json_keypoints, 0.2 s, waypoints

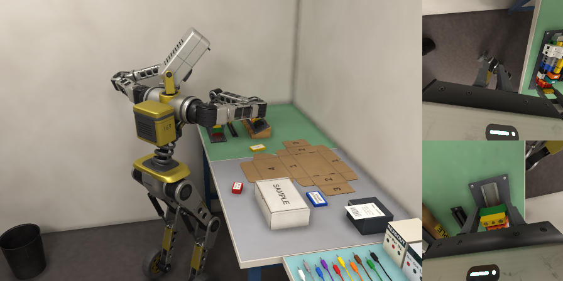R 366 -2 52, -1 0 -100, -76 65 0, 55. L 309 303 174, 0 0 -100, 55 -84 0, 21. Base. Camera -1045 -1226 896, 67 60 -44, 66 -75 -4
{"right": {"points": [366.4, -1.7, 171.6, 394.1, -26.2, 51.5, 337.1, 22.0, 51.7]}, "left": {"points": [309.4, 303.5, 294.0, 320.1, 286.3, 174.0, 297.9, 320.3, 174.0]}, "base": [0.0, 0.0, 0.000]}

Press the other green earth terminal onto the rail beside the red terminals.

{"right": {"points": [366.8, -1.2, 153.6, 390.9, -22.2, 33.5, 341.5, 19.5, 33.7]}}
